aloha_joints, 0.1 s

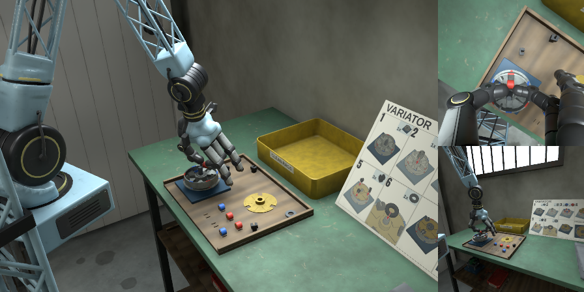R joints -1 21 -25 140 56 21 9, 496 -122 78, 20 9 -98, 12 -99 -7, 6, tips 0 -17 158, 30 95 176, 0 13 160, -30 95 176. Torso joints 465. Camera -338 -911 759, 66 58 -48, 62 -78 -9
[-0.021, 0.362, -0.429, 2.443, 0.984, 0.369, 0.163, 0.04, 0.000, -0.017, 0.158, 0.030, 0.095, 0.176, 0.000, 0.013, 0.160, -0.030, 0.095, 0.176, 0.465]

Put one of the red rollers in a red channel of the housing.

[0.000, 0.375, -0.403, 2.445, 1.019, 0.356, 0.127, 0.00, 0.000, -0.012, 0.155, 0.030, 0.096, 0.176, 0.000, 0.005, 0.157, -0.030, 0.095, 0.176, 0.465]
